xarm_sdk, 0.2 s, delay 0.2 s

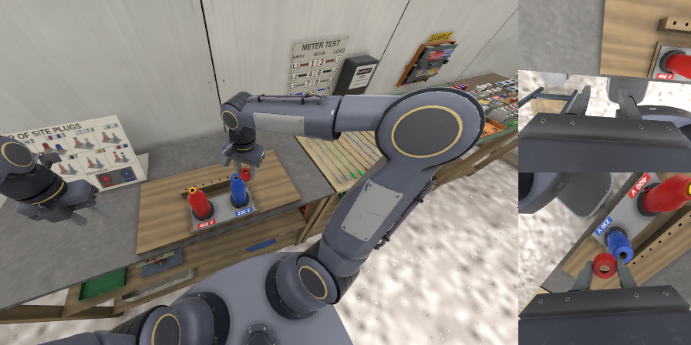R 387 -104 233, 0 0 -100, 67 75 0, 39. L 367 317 249, 0 0 -100, 1 -100 0, 48. Base. Camera 43 -25 677, 58 -21 -78, -34 -94 0
right.set_servo_cartesian([387.2, -103.7, 233.3, -180.0, 0.0, 138.3])
right.set_gripper_position(305)
left.set_servo_cartesian([366.8, 317.4, 248.7, 179.7, -0.2, 0.4])
left.set_gripper_position(373)
base.move(0.0, 0.0, 0.0)

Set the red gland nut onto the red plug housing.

right.set_servo_cartesian([397.7, -9.4, 240.6, -180.1, -0.1, 156.6])
right.set_gripper_position(229)
left.set_servo_cartesian([366.8, 317.6, 248.6, 179.7, -0.2, 0.4])
base.move(-0.1, -0.1, 0.0)
